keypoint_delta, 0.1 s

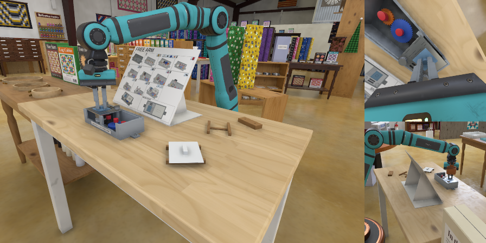R -281 208 671, 0 100 0, -94 0 -35, 13. Base. Camera 277, 1 36 93, 100 -4 0

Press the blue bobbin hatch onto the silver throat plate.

R501503500487501496511501505 B500500500
